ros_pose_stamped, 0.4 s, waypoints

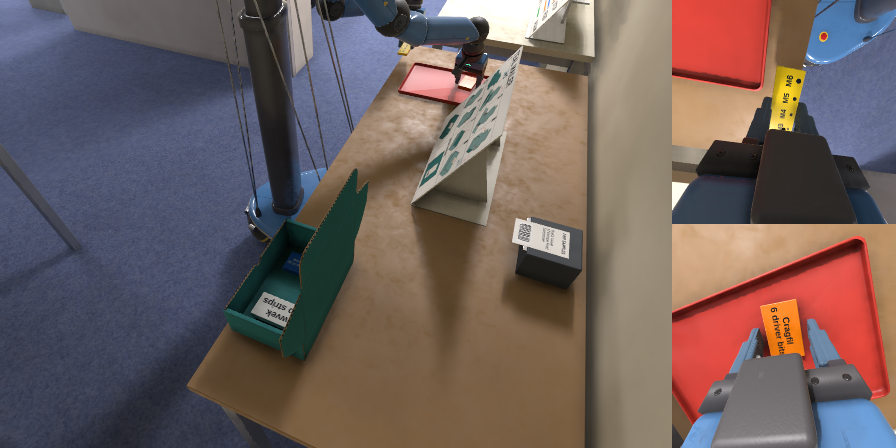R 538 190 822, 12 36 -93, 94 -34 0, 64. L 302 326 870, -1 -18 -98, -98 19 -3, 35. Base. Camera 352 -1176 1547, -14 64 -75, 98 21 0
right_pose: {position: {x: 0.5381, y: 0.1897, z: 0.8215}, orientation: {x: -0.803, y: -0.564, z: -0.156, w: 0.112}}
right_gripper: {position: 0.0637}
left_pose: {position: {x: 0.3023, y: 0.3263, z: 0.8700}, orientation: {x: 0.631, y: -0.770, z: 0.069, w: 0.062}}
left_gripper: {position: 0.0347}
base: {forward: 0.0000, left: 0.0000, turn_left: 0.000}

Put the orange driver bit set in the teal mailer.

right_pose: {position: {x: 0.5383, y: 0.1898, z: 0.8219}, orientation: {x: -0.803, y: -0.564, z: -0.156, w: 0.111}}
right_gripper: {position: 0.0102}
left_pose: {position: {x: 0.3023, y: 0.3263, z: 0.8702}, orientation: {x: 0.631, y: -0.770, z: 0.069, w: 0.062}}
left_gripper: {position: 0.0247}
